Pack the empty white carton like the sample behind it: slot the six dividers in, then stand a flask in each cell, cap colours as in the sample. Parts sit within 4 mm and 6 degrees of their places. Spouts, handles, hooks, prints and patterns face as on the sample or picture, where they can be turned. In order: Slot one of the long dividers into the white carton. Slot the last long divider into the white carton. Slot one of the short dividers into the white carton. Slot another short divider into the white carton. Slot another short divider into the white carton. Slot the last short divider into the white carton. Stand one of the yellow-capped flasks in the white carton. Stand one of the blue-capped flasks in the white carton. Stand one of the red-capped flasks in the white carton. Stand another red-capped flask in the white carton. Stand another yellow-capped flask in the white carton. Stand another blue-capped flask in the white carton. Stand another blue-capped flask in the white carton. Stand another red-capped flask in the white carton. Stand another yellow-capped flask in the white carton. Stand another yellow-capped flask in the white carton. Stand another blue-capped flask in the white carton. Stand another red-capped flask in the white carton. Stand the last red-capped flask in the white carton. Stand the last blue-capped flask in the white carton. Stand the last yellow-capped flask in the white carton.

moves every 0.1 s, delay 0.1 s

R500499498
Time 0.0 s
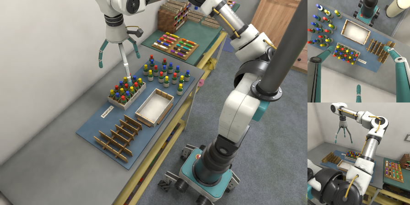C554 R465635394500600500437500422175t500404700i583548700m417548700e543578440

R507507498500499500500
R516518497500498500500
R529534497500496500500
R540546496500494500500e518516532
R545551496500494500500e520517533
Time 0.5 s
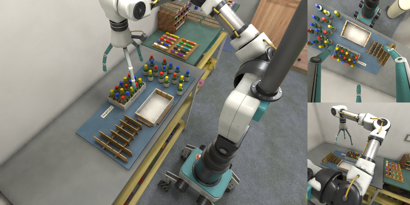C554 R472643393500600500439500421175t500404700i583548700m417548700e546581446

R543549496500494500500
R534538496500495500500
R521523497
hold
hold
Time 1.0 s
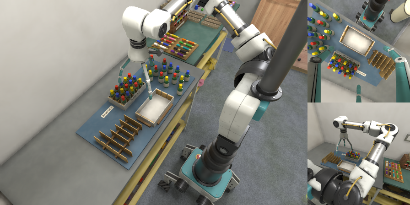C554 R483657393499600500444500417175t500404700i583548700m417548700e551585454

hold
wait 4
R500498497
hold
hold
hold
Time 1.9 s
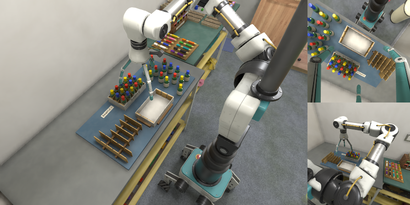C554 R484657392500600500444500417175t500404700i583548700m417548700e551585454

hold
B500502500
B500511500
B500525500
B500537500
B500538500
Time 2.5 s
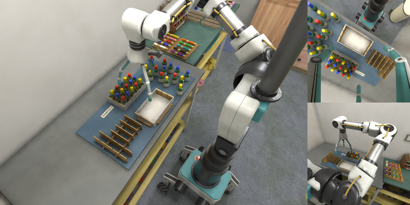C554 R479657387499600499444499417175t500404700i583548700m417548700e545585447

B500527500
hold
hold
hold
hold
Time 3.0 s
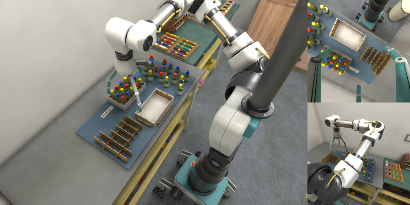C554 R473657379500600501444501417175t500404700i583548700m417548700e542585442

hold
hold
hold
hold
hold
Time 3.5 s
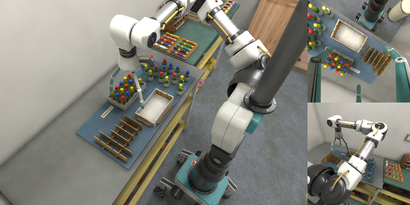C554 R474657381500600500444500417175t500404700i583548700m417548700e542585443

hold
hold
R500502492t500505500i496498500m504498500
R499505484t500510500i491495500m509495500
R498509474t500512500i490494500m510494500
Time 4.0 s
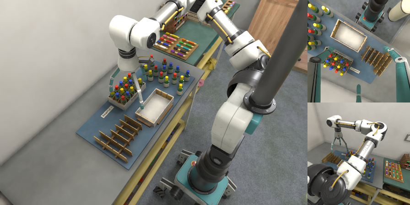C554 R474657379500600500444500417168t500410700i578545700m422545700e541586442

R496512466t500511500i491495500m509495500
R496514460t500511500i491495500m509495500
R496516456t500511500i491495500m509495500
R496518455t500511500i491495500m509495500e476504476
R496519454t500511500i491494500m509494500e476502473
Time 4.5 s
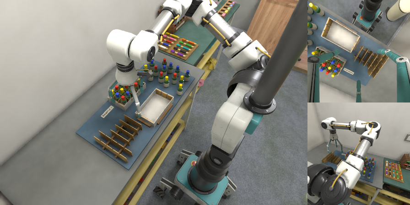C554 R472663366500600500445500417132t500429700i563536700m437536700e533587434

R496520455t500511500i490494500m510494500
R496520455t500511500i490494500m510494500
R496521456t500511500i490495500m510495500
R495522457t500511500i490495500m510495500
R496524457t500511500i490494500m510494500
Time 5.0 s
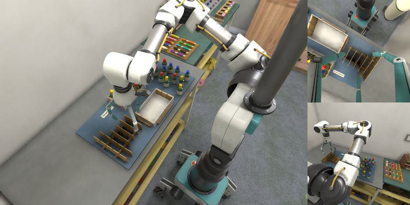C554 R471670351500600500444500417099t500446700i549528700m451528700e525588426

R496525458t500512500i490494500m510494500
R496528460t500512500i490494500m510494500
R497530462t500512500i490494500m510494500
R497532466t500512500i489494500m511494500e483515475
R497533471t500513500i489494500m511494500e485514477
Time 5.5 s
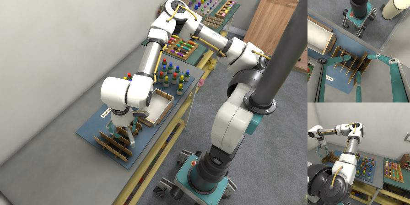C554 R469680336500600500444500417061t500465700i533519700m467519700e517592415

R498532478t500513500i489494500m511494500
R499527486t500506500i489493500m511493500
R500518492t500506500i495497500m505497500
Ri495497500m505497500
R501504498t500507498i493496497m507496497
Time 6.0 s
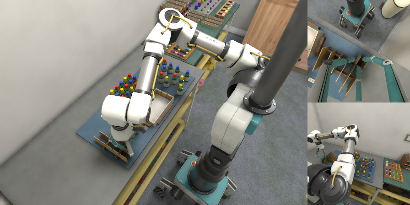C554 R468691329500600500444500417028t500480700i518510700m482510700e512597408

R501501499t500501500i498499500m502499500
hold
Ri502501501m498501501
hold
R498501500
R497503501500501499500
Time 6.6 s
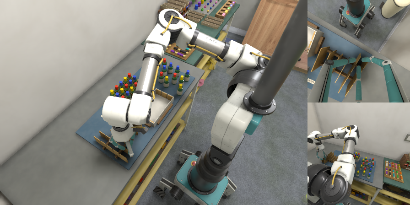C554 R468691329500600500444500417023t500482700i515509699m485509699e512598408

R496510501
R498516501
R499519500500500500500
R500518500
R501512499
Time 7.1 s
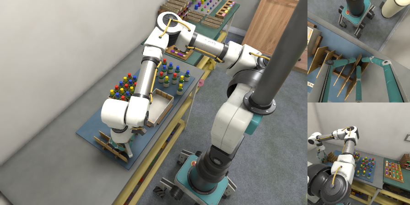C554 R467697330501600500444500417023t500482700i515509699m485509699e511601407

hold
hold
hold
hold
Rt500511499i491495500m509495500
hold
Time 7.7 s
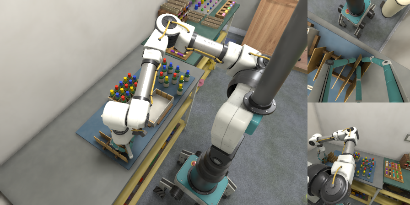C554 R467699330500600500444500417023t500482700i515509699m485509699e510602407

Rt500511499i492495500m508495500
Rt500506499
Rt500509498i495497499m505497499
Rt500511498i493495499m507495499
Rt500513497i492493498m509493498
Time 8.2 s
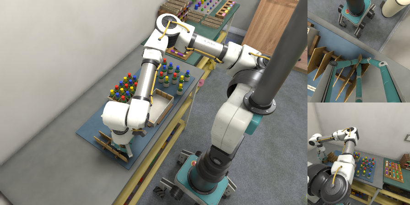C554 R467699330500600500444500417004t500494699i507505700m492505700e510602407

Rt500513495i491490496m509490496
Rt500514493i490488494m510488494
Rt500511494i491487494m508486494
R500500499
hold
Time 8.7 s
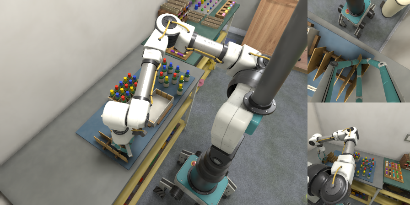C554 R467699330500600500444500417001t500494699i506504700m494504700e510602407

hold
R500493499
R501484499
R501467500e506481501
R502453502e509476504
R506448510500502500500
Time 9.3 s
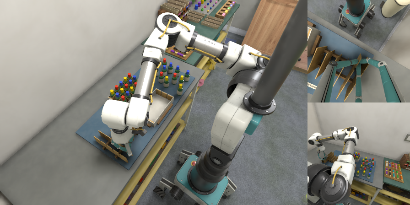C554 R467695330500600500444500417001t500493699i506503700m494503700e511600408

R511453518501505500500
R514466524501511500500
R515478526501518500500
R515487526501523501500
R515493526501526501500
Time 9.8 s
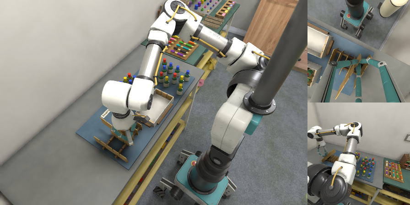C554 R470680336500600500437500422001t500493699i506503700m494503700e517591414

R514497526501527501500e517484518
R514498526501528500500
R515499525502528500500
R515499526502528500500
R514499526502528501500
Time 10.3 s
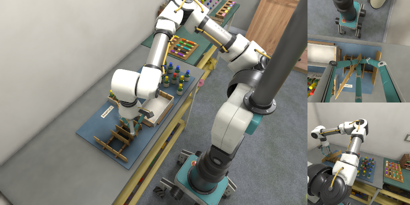C554 R476678346499600502414500449001t500493699i506503700m494503700e523585421

R514499526501528501500
R514499526501528501500
R514500526501527501500
R515500525501527501500e520488515
R514499525502527501500e520487513
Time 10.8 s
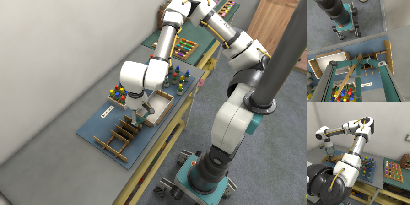C554 R481678357499600504401500483000t500493699i505503700m494503700e531581428

R514500525502528501500t500505499i502501500m500501500e520487512
R514500525502528500500t500508498e520489513
R514502525501528501500t500511497i503501500m499501499e520490513
R514503525501527500500t500513496i503498500m499498499
R513506524501527501500t500513495i502494500m499494498
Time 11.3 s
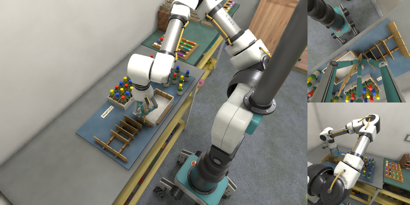C554 R486678367500600506402499519002t500495699i506507700m494507700e538576432

R512510522502527501500i502489500m500489499
R510516518502524501500
R507521512501520501500
R504517506501514500500
hold
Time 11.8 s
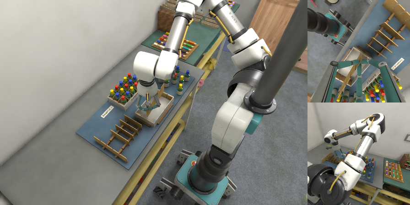C554 R491683375500600507413497550001t500496699i506506700m494506700e543575436

R501504500
hold
hold
hold
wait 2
R500499498
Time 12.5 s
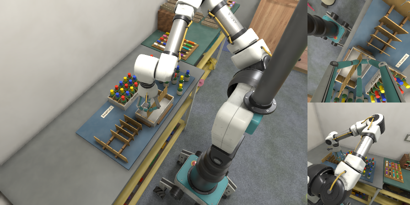C554 R491686376501600507417497556001t500496699i506506700m494506700e542575436

hold
R499500498
hold
hold
R500499498
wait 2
R502502497502501501500
R503505496505502501500
R503507496
R502508497
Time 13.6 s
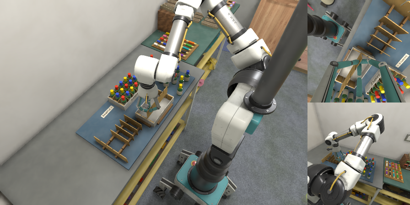C554 R491686376501600509417496556001t500496699i506506700m494506700e542575435

R500507498
R500506498
R499504497
R499503497499500501500
R500502498498500501500
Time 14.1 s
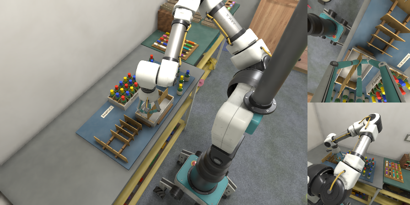C554 R492689375501599512418494557001t500496699i506506700m494506700e539575433

R501502500497500502500e506503508
R501503501497500502500e506502507
R501504500
R501504500
hold
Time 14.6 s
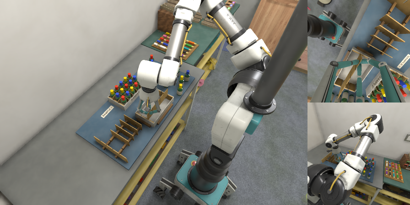C554 R492691375499600509418494557001t500496699i506506700m494506700e541576435

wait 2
R500499498
hold
R500500498
R500503498
R500508499
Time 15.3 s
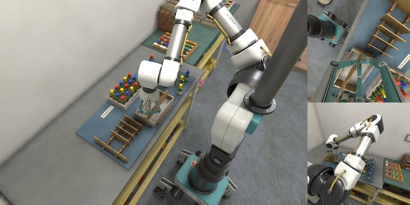C554 R492691375498600508418494557001t500496699i506506700m494506700e541576435

R500512499
R501515499
R501515499
R501513499
hold
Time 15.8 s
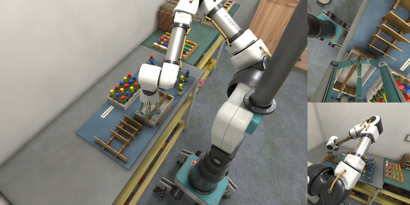C554 R492696375498600508418494557001t500496699i506506700m494506700e539578435

hold
hold
Rt500501499i499496498m500495499
Ri499494498m500493499
Rt500503498i499492497m500491498
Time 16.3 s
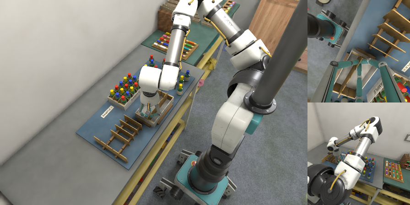C554 R492698375498600508418494557002t500495699i506505700m494506700e538580435

Rt500504498i499494498m501494499
Rt500502500i500499500m500499500
R501499498t500501500i501502501m500502500
Rt500499500m499502500
R500498499t500498500i502501500m498501500
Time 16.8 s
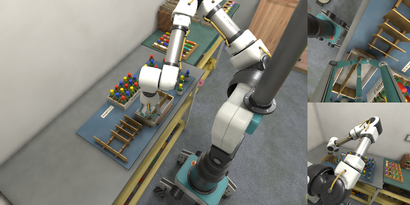C554 R492698375498600508418494557003t500493699i506506699m494506700e538580435

R500491499t500497500i503501500m497501500
R499484498500499500500t500495500i506503500m494502500
R496479492500494500500t500492500i508503500m492503500
R492478484500489499500m494502500
R489482477500482499500
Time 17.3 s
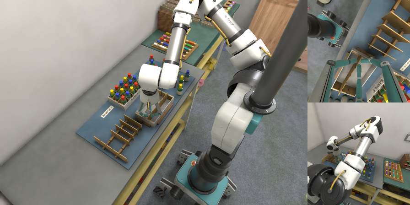C554 R492695375498600508417494556016t500486699i512508700m488508700e539578435

R486487472499478499500i501500500
R485492470499475499500e484505486
R485495469499474498500
R484496469499473498500
R484498468499473498500
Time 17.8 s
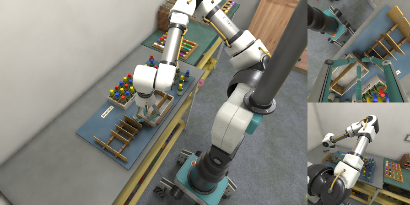C554 R487690366498600507405496532023t500483699i515509700m485509700e534579430

R484498469499473499500
R484499469499474499500
R485499469499474499500
R484499468499474499500
R484499468499473499500e482512481
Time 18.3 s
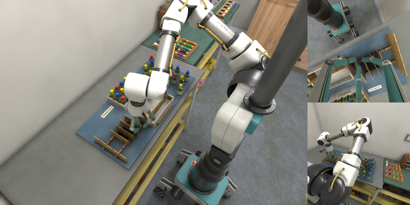C554 R480689355498600505400498498023t500483699i515509700m485509700e527583424

R484499468499473499500
R484499469499473499500
R484500469499473499500
R484500469499473499500
R484500468499473499500
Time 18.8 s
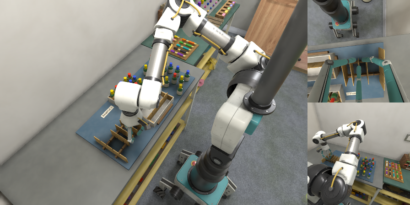C554 R474689342499600502408500460023t500483699i515509700m485509700e518589415

R484500468499474499500
R484500468499474499500e485514477
R484501469499474499500e485513474
R485502469499474499500
R485504469499476499500
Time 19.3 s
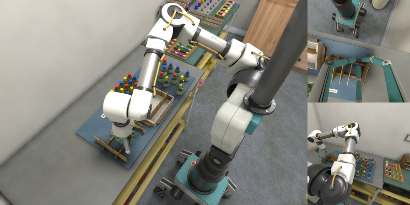C554 R468690332500600501425500434023t500483699i515509700m485509700e513594408

R486506472499480500500
R490506480500486500500
hold
R498501494
hold
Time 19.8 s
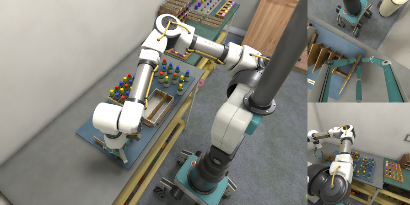C554 R463691323501600500443500418023t500483699i515509700m485509700e509599400

hold
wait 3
R501499501
hold
hold
hold
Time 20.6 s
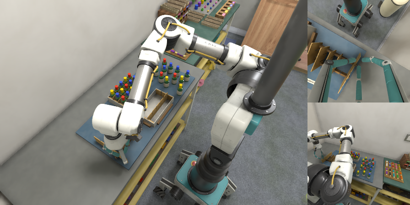C554 R463692322500600500444500417023t500483699i515509700m485509700e509599399

hold
R500508500
R500516501
R499521500
R500519500
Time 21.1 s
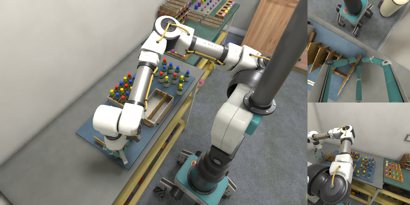C554 R463695323500600500444500417023t500483699i515509700m485509700e508601399

R500513500
hold
hold
hold
hold
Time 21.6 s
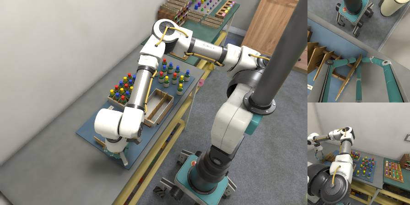C554 R463699323500600500444500417023t500483699i515509700m485509700e508603399

Rt500510500i491495500m509494500
hold
Rt500511499i492495500
hold
Rt500509498i497498500m504497499
Rt500511497i496496499m506495498
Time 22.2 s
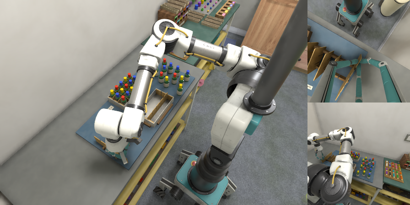C554 R463699323500600500444500417004t500493699i507505700m493505700e508603399

Rt500513496i495494498m507493498
Rt500514495i494491497m508491497
Rt500514494i493489495m508489495
Rt500514493i493487494m509487494
hold
